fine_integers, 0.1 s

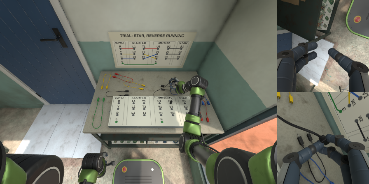R 680 -254 913, 82 33 -47, 57 -37 73, 0, tips 0 -7 143, 12 13 146, -12 -4 141. L 192 222 697, 43 7 -90, -89 -16 -44, 22, tips 0 20 146, 12 -19 146, -12 -19 147. Base. Head 0 53. Camera 106 0 1551, 60 0 -80, 0 -100 0
67972,-25444,91273,19113,15546,14127,0,0,-689,14269,1151,1331,14642,-1152,-406,14129,19199,22166,69669,-21245,17817,-4212,2171,0,1964,14571,1152,-1919,14632,-1152,-1915,14656,0,0,0,-3,9205

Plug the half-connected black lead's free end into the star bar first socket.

63461,-30714,92389,23262,11358,14744,0,0,1648,12885,1151,-1664,13042,-1152,-1628,13371,19192,22169,69668,-21234,17805,-4228,2190,0,1934,14492,1152,-1923,14609,-1152,-1892,14648,0,-1,-2,-5,9206
